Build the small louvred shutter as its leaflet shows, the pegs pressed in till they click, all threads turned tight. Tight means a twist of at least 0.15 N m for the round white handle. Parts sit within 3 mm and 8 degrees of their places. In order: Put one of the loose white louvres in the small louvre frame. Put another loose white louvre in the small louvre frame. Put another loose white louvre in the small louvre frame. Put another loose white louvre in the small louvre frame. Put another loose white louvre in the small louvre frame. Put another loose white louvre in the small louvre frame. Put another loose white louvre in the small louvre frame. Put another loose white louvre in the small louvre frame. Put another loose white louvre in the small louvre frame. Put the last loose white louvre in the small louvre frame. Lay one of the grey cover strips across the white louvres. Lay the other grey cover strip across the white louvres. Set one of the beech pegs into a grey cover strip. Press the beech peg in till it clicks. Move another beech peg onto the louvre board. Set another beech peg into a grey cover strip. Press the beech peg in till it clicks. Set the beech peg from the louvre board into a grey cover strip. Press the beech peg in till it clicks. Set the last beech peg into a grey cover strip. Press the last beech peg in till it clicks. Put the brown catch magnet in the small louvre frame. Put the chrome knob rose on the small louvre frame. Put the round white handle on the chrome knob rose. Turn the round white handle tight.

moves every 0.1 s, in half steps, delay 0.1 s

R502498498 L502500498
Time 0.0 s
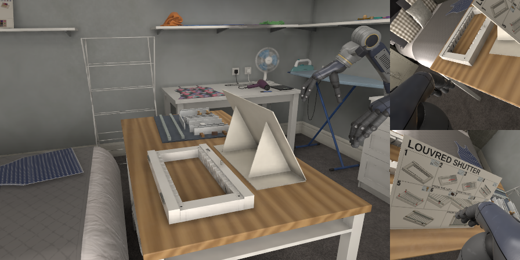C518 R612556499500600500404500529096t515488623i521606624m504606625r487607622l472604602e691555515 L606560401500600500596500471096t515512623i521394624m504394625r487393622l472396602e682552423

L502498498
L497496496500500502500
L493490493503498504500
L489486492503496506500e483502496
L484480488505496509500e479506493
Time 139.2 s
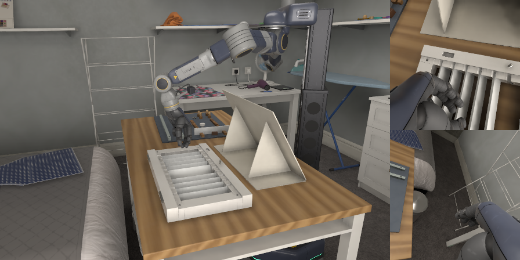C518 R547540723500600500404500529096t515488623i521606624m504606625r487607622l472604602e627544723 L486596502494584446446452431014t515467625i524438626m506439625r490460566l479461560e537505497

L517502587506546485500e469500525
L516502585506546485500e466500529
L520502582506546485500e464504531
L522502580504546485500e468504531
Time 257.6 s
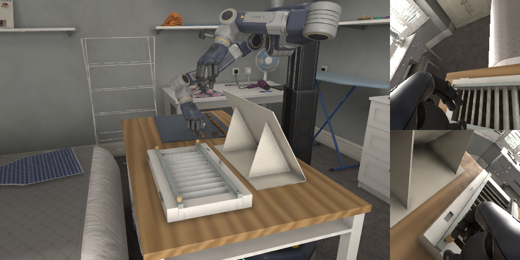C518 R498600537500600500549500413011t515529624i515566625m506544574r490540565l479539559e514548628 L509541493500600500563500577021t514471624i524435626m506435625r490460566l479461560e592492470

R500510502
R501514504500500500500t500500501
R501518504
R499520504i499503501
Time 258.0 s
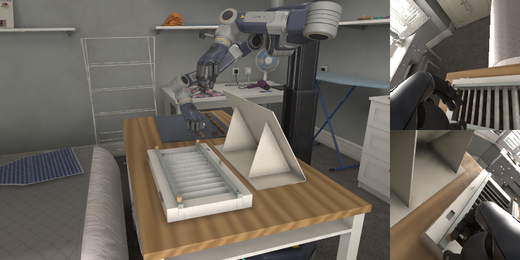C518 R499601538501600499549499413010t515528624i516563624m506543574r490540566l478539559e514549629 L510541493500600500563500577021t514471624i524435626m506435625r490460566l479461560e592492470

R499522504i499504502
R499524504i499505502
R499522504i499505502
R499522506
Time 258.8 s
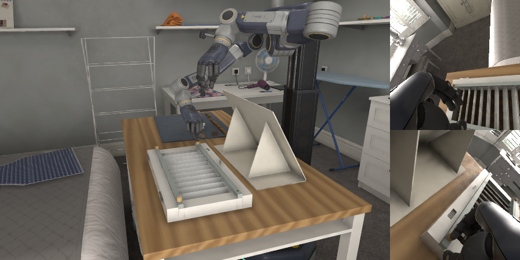C518 R498603538501600498549498413010t515528625i516563625m506543574r490540566l478539559e515550628 L510541493500600500563500577021t514471624i524435626m506435625r490460566l479461560e592492470

R499520504i498508501
R499512504
R498498502i498509502
R500476500
R504452499
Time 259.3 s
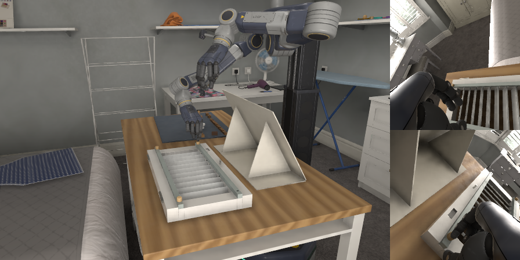C518 R498603538501600499549499413012t515528625i515566626m506544574r490540566l478539559e515550628 L509541493500600500563500577021t514471624i524435626m506435625r490460566l479461560e592492470

R504440501i500497499e484476504
R504446501i501495499e484474502
R502468502i501495499
R502490502
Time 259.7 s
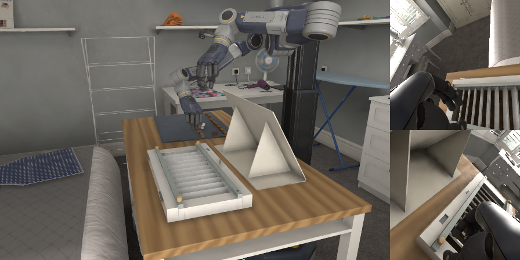C518 R498592537500600500548500413012t515528625i515568626m506544574r490540566l478539559e512546630 L509541493500600500563500577021t514471624i524435626m506435625r490460566l479461560e592492470

hold
hold
hold
hold
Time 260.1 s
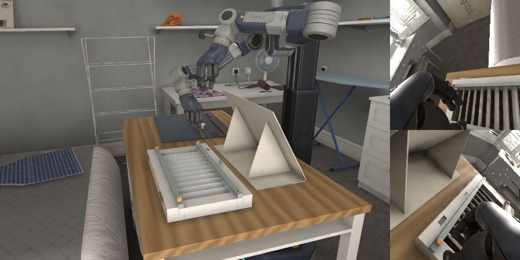C518 R498591537500600500549500413011t515528625i515566626m506543574r490540566l478539559e511545629 L509541493500600500563500577021t514471624i524435626m506435625r490460566l479461560e592492470

Rt500499500i500502500m500500501
Rt500490502i500512502m500500509
Rt500476502i502525502m499513533
Rt501469499i505530499m497541546
Rt501471496i505524497m500558536
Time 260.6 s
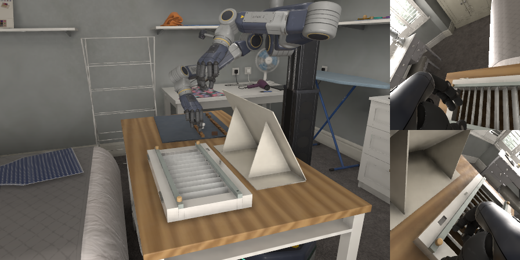C518 R498591537500600500549500413041t515512627i516585628m505549599r490540566l478539559e511545629 L509541493500600500563500577021t514471624i524435626m506435625r490460566l479461560e592492470

Ri506515496m501541516
Rt500491498m502522501
Rm501510499
Rm501507500
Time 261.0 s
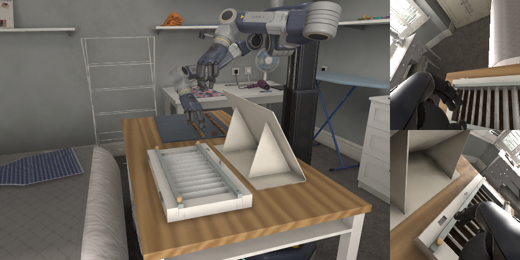C518 R498591537500600500549500413096t515488623i523602626m506601625r490540566l478539559e512545629 L509541493500600500563500577021t514471624i524435626m506435625r490460566l479461560e592492470

hold
hold
R502494502t500502501i501502500m500499500
R502470502t500514502i501494500m500491500
R502444502t500516501i500490500m500488500
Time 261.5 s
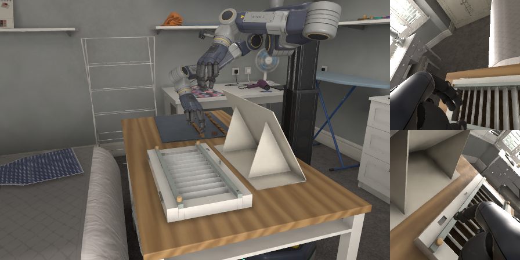C518 R498591537500600500549500413096t515488623i523602626m507606625r490540566l478539559e511545629 L509541493500600500563500577021t514471624i524435626m506435625r490460566l479461560e592492470

R501420504t500512501i500489500m500488500
R501410504t500505500i500490500m500488500
R502418502i500490500m500488500
R504438501t500501498i500490500m500488500e487466494
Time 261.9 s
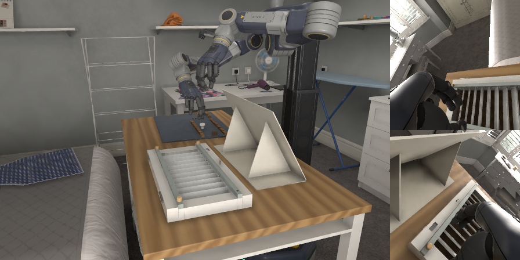C518 R498575537500600500549500413070t515505626i524589626m506591625r490540566l478539559e508539629 L509541493500600500563500577021t514471624i524435626m506435625r490460566l479461560e592492470

R502466502t500507499i500490500m500488500
R501488504t500510500i500489500m500488500
Rt500511500i500487500m500488500
Rt500511500i500493500m500494500
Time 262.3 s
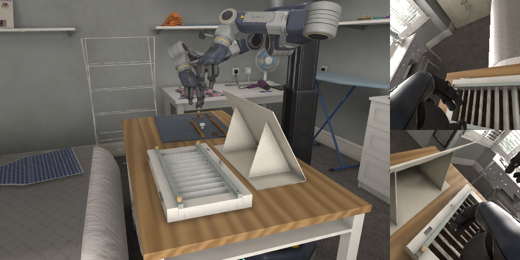C518 R498566537500600500549500413050t515510624i524575626m506575626r490540566l478539559e507535629 L509541493500600500563500577021t514471624i524435626m506435625r490460566l479461560e592492470

Rt500511500i500495500m500495500
R502500502t500511500
Rt500505499i500495499m500495499
R502502502t500502500i500499500m500499500
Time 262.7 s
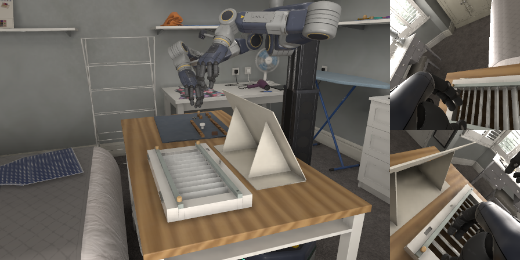C518 R498566537500600500549500413026t515525625i524566626m506566626r490540566l478539559e507535629 L509541493500600500563500577021t514471624i524435626m506435625r490460566l479461560e592492470

Rt500502500i500501500
hold
hold
hold
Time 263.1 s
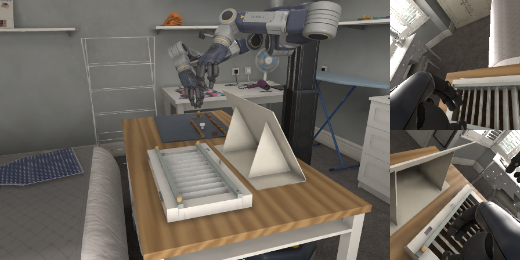C518 R498567537500600500549500413023t515527624i524566626m506566626r490540566l478539559e507535629 L509541493500600500563500577021t514471624i524435626m506435625r490460566l479461560e592492470

Le495512497
Le491532493
Le487544492
L500498502e485538494
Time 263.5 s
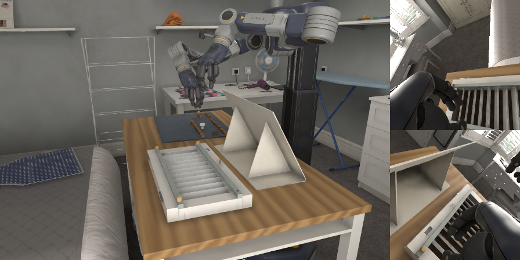C518 R498567537500600500549500413023t516528624i524566626m506566626r490540566l478539559e507535629 L509541493500600500563500577021t514471624i524435626m506435625r490460566l479461560e591495469

Le490520497
hold
hold
hold
B500502503
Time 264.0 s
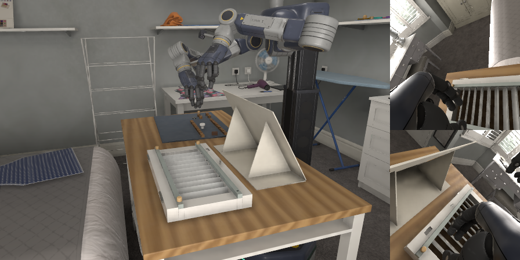C518 R498567537500600500549500413023t516528624i524566626m506566626r490540566l478539559e507535629 L509541493500600500563500577021t514471624i524435626m506435625r490460566l479461560e590500468

B500510511
B500522522
B499533533
B498541542
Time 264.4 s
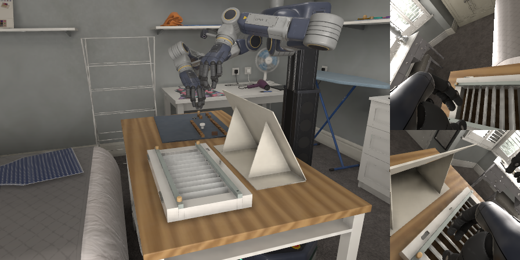C518 R500566531501600499552499414023t516528624i524566626m506566626r490540566l478539559e506535621 L513540487500600499561500580021t514471624i524435626m506435625r490460566l479461560e595500463

B497548549
B497552553
B497553555
B497552555
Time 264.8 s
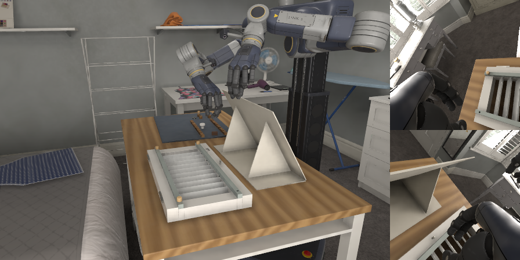C518 R515567495500600500564500423023t516528624i524566626m506566626r490540566l478539559e507535587 L534541454500600500548500588021t514471624i524435626m506435625r490460566l479461560e618500444

B498549551
B498543545
B498535537
B499526527
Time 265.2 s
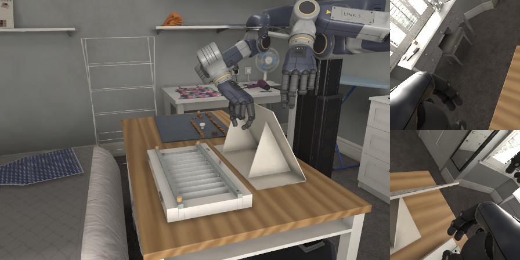C518 R537567461500600501575500434023t516528624i524566626m506566626r490540566l478539559e514535551 L561541423500600500534500594021t514471624i524435626m506435625r490460566l479461560e645500427

B500515515
hold
hold
hold
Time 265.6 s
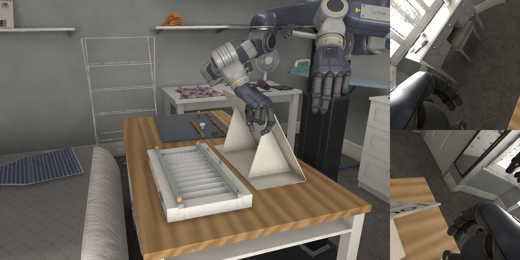C518 R545567451500600501578500438023t516528624i524566626m506566626r490540566l478539559e517535540 L572541414500600500529500596021t514471624i524435626m506435625r490460566l479461560e655499422

hold
hold
hold
hold
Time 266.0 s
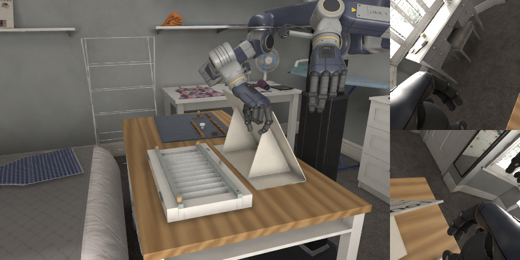C518 R544567452500600500578500438023t516528624i524566626m506566626r490540566l478539559e517535539 L571541415500600500529500596021t514471624i524435626m506435625r490460566l479461560e656500423

hold
hold
R501498504
hold
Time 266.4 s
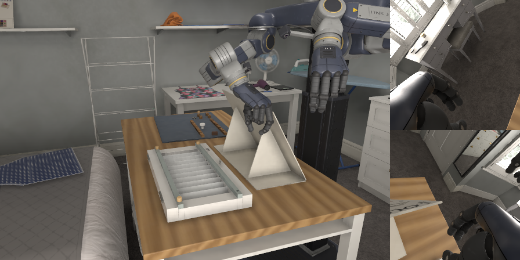C518 R544567452500600500578500438023t516528624i524566626m506566626r490540566l478539559e517535539 L571541415500600500529500596021t514471624i524435626m506435625r490460566l479461560e655500423

Re488478502
Re479462505
Re479458505
Re482460505
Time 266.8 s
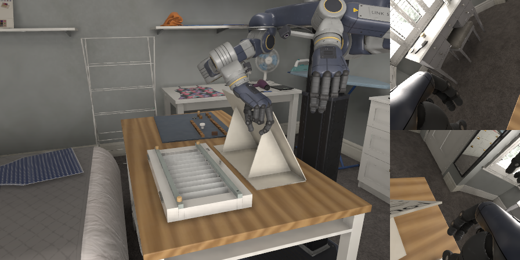C518 R545567452500600500578500438023t516528624i524566626m506566626r490540566l478539559e515531540 L572541415500600500529500596021t514471624i524435626m506435625r490460566l479461560e656500423

Re486462504
R493506507499500506500e487464506
R470524514499504520500e484474514
R447538522498506531500e483486521
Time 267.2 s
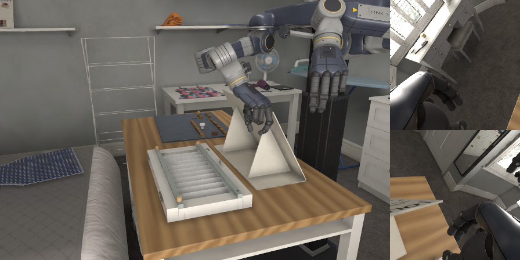C518 R544567452498600500578502438023t516528624i524566626m506566626r490540566l478539559e511522542 L571541415500600500529500596021t514471624i524435626m506435625r490460566l479461560e655500423

R435540528499504535500
R431538528499504536500
R429536528497504537500
R428534531497504537500
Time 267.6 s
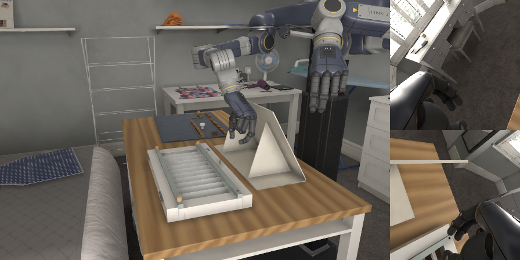C518 R529576457473596500573521435023t516528624i524566626m506566626r490540566l478539559e507519547 L571541415500600500529500596021t514471624i524435626m506435625r490460566l479461560e655500423

R424530533497502537500e484486529
R422526535495502537500e484484529
R421522538493500537500e483488537
R421518540493498535500
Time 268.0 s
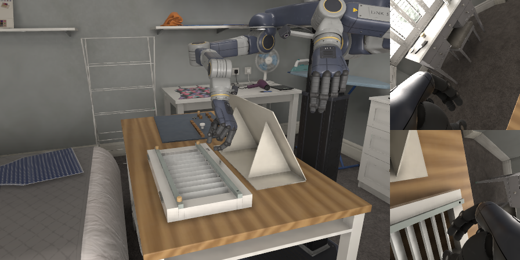C518 R509584465444583499561541432023t515528624i524566626m506566626r490540566l478539559e503516557 L571541415500600500529500596021t514471624i524435626m506435625r490460566l479461560e656500423

R419514542493498535500
R419510544493498535500
R422504546491496536500e487492548
R422500548489492536500
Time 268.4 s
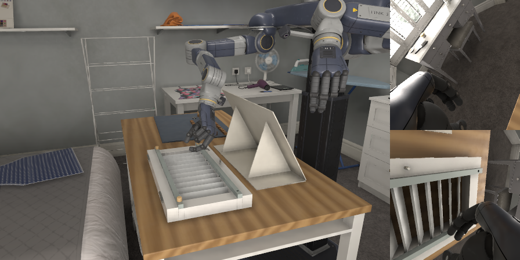C518 R492586472426567494551551431023t515528624i524566626m506566626r490540566l478539559e500516564 L571541415500600500529500596021t514471624i524435626m506435625r490460566l479461560e656500423

R423496552489490534500
R427490555488488532500
R430484559488486532500
R434480562488484532500
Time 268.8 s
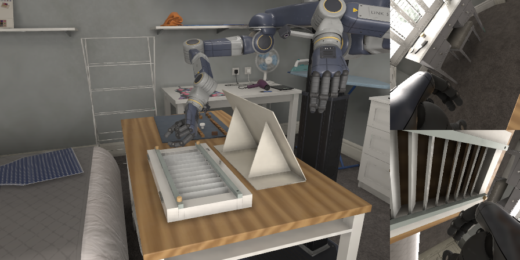C518 R472584484411542482541558430023t515528624i524566626m506566626r490540566l479539559e498517584 L571541415500600500529500596021t514471624i524435626m506435625r490460566l479461560e656500423

R441476565488480530500
R447474568490478528500
R452470574492476527500
R459468579496474527500
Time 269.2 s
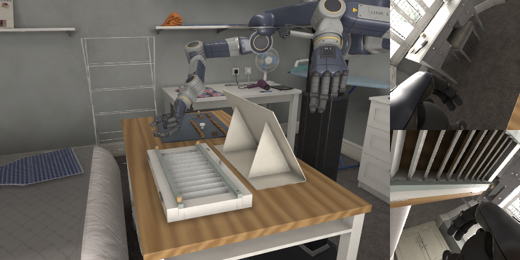C518 R460578496408522467539561431023t515528624i524566626m506566626r490540566l479539559e501519601 L571541415500600500529500596021t514471624i524435626m506435625r490460566l479461560e656500423

R466470586499472524500
R473474593503472522500
R480480598509472519500
R485486603514472516500
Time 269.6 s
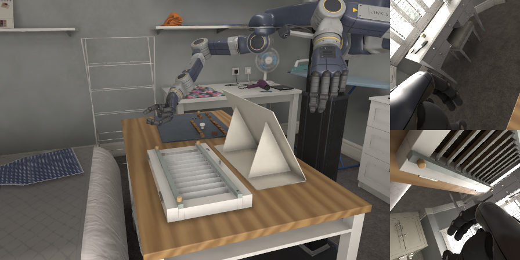C518 R453571514414505448541568439023t515528624i524566626m506566626r490540566l479539559e509515621 L571541415500600500529500596021t514471624i524435626m506435625r490460566l479461560e656500423

R489494607520474513500
R493500608524478511500
R497504606525482508500
R499508605527484506500
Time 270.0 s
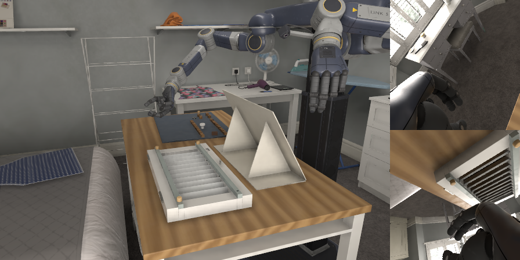C518 R451570537426505433544580458023t515528624i524566626m506566626r490540566l479539559e517502633 L571541415500600500529500596021t514471624i524435626m506435625r490460566l479461560e656500423

R501512605527486502500
R503514603528488500500
R505514602528490500500
R509514602528492498500e522470509
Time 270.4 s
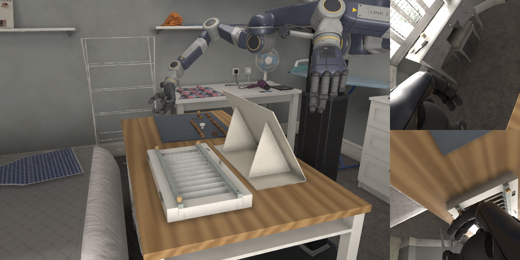C518 R452573561434519427545587481023t515528624i524566626m506566626r490540566l479539559e524491637 L571541415500600500529500596021t514471624i524435626m506435625r490460566l479461560e655500423

R511514602530494496500e524482515
R512516599530496496500e527494520
R514514599527496494500e529502522
R518514598527496492500e527500518
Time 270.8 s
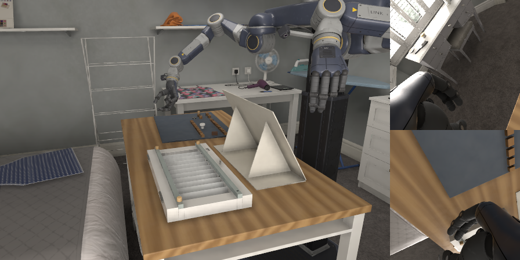C518 R454578583438536430548588503023t515528624i524566626m506566626r490540566l479539559e530487641 L571540415500600500529500596021t514471624i524435626m506435625r490460566l479461560e655500423

R520512600529498492500e524496515
R524512598529498492500e522498513
R526512597527498490500e522500513
R530512595527498488500e520504513
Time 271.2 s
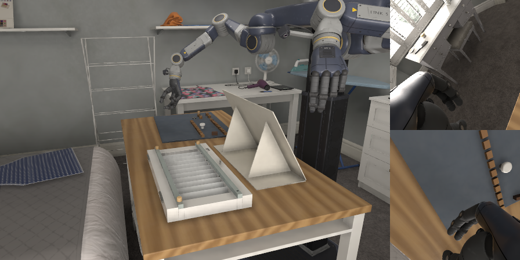C518 R459582606443554438553582523023t515528624i524566626m506566626r490540566l478539559e536487645 L571541415500600500529500596021t514471624i524435626m506435625r490460566l479461560e655500423

R532510594529498488500e515498508
R533510592529500488500e515500508
R538508594528500486500e513498506
R543508591526498484500e511498505
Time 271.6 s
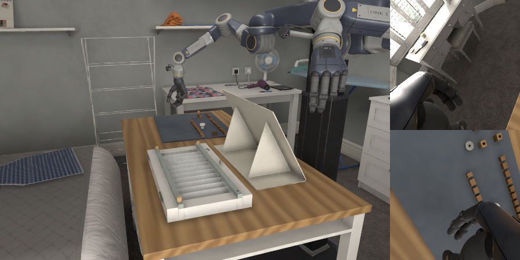C518 R466585628450571451560570539023t515528624i524566626m506566626r490540566l479539559e541487648 L571541415500600500529500596021t514471624i524435626m506435625r490460566l479461560e655500423

R545508590526498482500e511500505
R549508588528498482500e502500502
R551508586527498480500e500494498
R552506583527496478500e502504502
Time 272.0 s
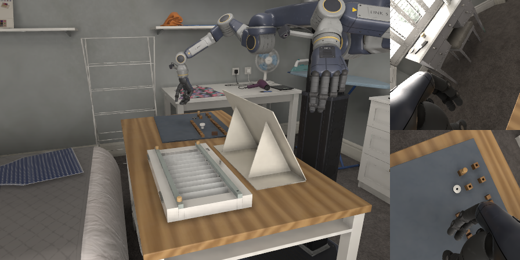C518 R477588649461586466567552553023t515528624i524566626m506566626r490540566l478539559e543487649 L571540415500600500529500596021t514471624i524435626m506435625r490460566l479461560e655500423

R556506579527494476500e503510504
R559508574527494476500e505516507
R556508569527492474500e501518506
R553508561525492474500e499524506
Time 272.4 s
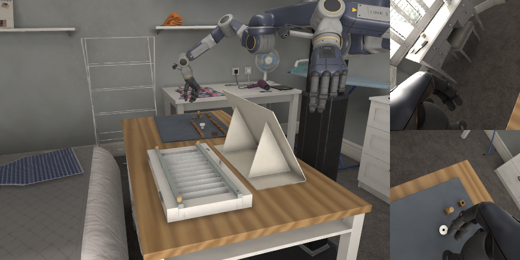C518 R490590667479596483572527564023t515528624i524566626m506566626r490540566l478539559e545489650 L571540415500600500529500596021t514471624i524435626m506435625r490460566l479461560e655500423

R550508553522490473500e497526505
R542514542519490477500e497528505
R523530521510494488500e499536506
R509538507e495538505
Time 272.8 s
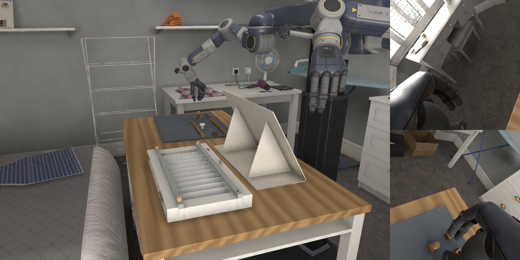C518 R502593680500600500570500572023t515528624i524566626m506566626r490540566l479539559e545496651 L571540415500600500529500596021t514471624i524435626m506435625r490460566l479461560e655500423

R502532502
R502520500
R502508498
hold
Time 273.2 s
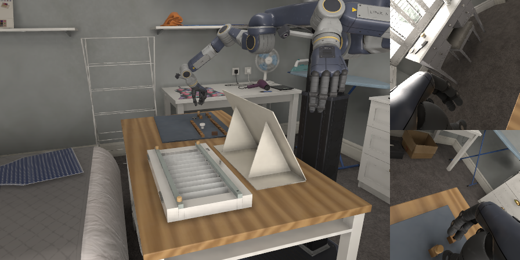C518 R502599681500600500569500572023t515528624i524566626m506566626r490540566l479539559e544500651 L571540415500600500529500596021t514471624i524435626m506435625r490460566l479461560e655500423

hold
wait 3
R502498498
R502496498
hold
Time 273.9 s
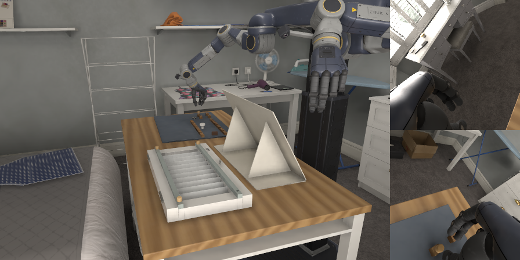C518 R502599680500600500569500572023t515528624i524566626m506566626r490540566l479539559e544500651 L571540415500600500529500596021t514471624i524435626m506435625r490460566l479461560e655500423

hold
hold
R502518500
R502536500e498536502
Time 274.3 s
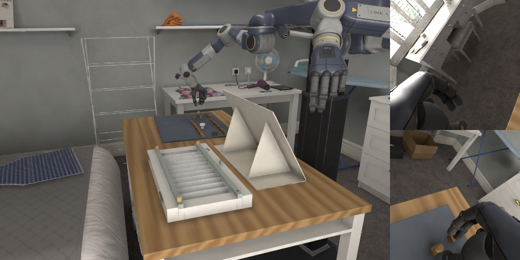C518 R502599680500600500570500572023t515528624i524566626m506566626r490540566l479539559e544500651 L571540415500600500529500596021t514471624i524435626m506435625r490460566l479461560e655500423

R502542502e505550505
R502540502
R502532500
R502520500
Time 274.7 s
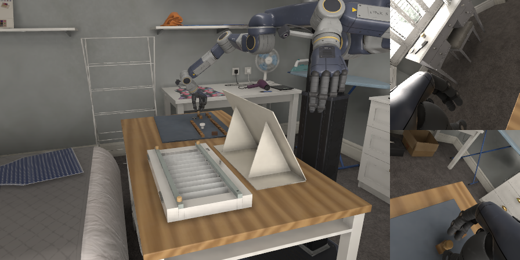C518 R502609680500600500570500572023t515528624i524566626m506566626r490540566l479539559e544509652 L571540416500600500529500596021t514471624i524435626m506435625r490460566l479461560e655500423

R502510500
hold
hold
Rt500504500i500495500m500495500
Rt500505500i500494500m500494500
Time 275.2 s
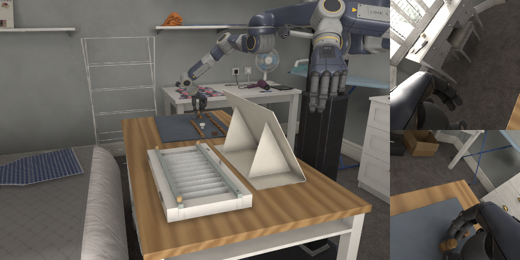C518 R502611680500600500569500572023t515528624i524566626m506566626r490540566l478539559e543511651 L571540415500600500529500596021t514471624i524435626m506435625r490460566l479461560e655500423

Rt499505500i500493500m500494500
Rt499505500i500493500m500494500
Rt500505500i500493500m500494500
Rt500500499i500493499m500499499
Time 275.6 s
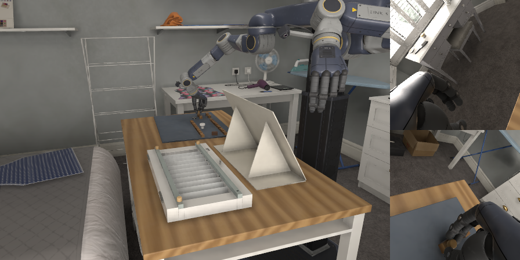C518 R502611680500600500569500572009t515533625i524557626m507558626r490540566l478539559e543511651 L571540415500600500529500596021t514471624i524435626m506435625r490460566l479461560e655500423

Rt500504499i500497499m500497498
Rt501510497i499497498m499495497r500500499l500501499
R502494500t501512497r500500497l501500497
R502468500m500495498l501501497
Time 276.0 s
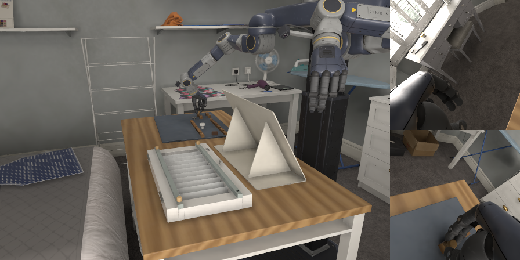C518 R502611680500600500569500572007t515534624i524555625m506558625r490540565l478539559e543511651 L571540415500600500529500596021t514471624i524435626m506435625r490460566l479461560e655500423

R503442493500502500500i499496499m500494498r500500497
R508434458500512500500r500500497l501500498
R513444419500520500500i499495498l500500498
R515466391500526500500r500500497l500500498
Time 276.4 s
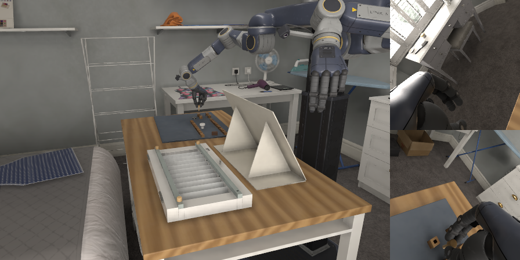C518 R503599674500600500574500568006t515535624i524555626m506558626r490540561l479540555e545503652 L571540416500600500529500596021t514471624i524435626m506435625r490460566l479461560e655500423

R516486374500530498500t501511496m500493497l500500498
R516494370498532498500t501513496i498495498r500501497l500501498
R515496368498532500500m500492496l500501498
R517496368498532500500r500501498e472520488
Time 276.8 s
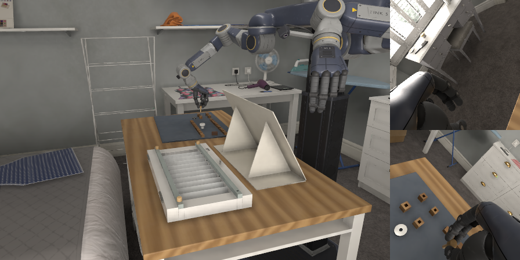C518 R505596647500600500587500550006t515535624i524555625m507558626r490541558l479540553e541500650 L571541415500600500529500596021t514471624i524435626m506435625r490460566l479461560e655500423

R520496370498532498500r500501499l500501499e470526486
R517496368498532500500l500501499e463526481
R517496368500534500500e462526477
R517496368498534500500r499501499e458530476
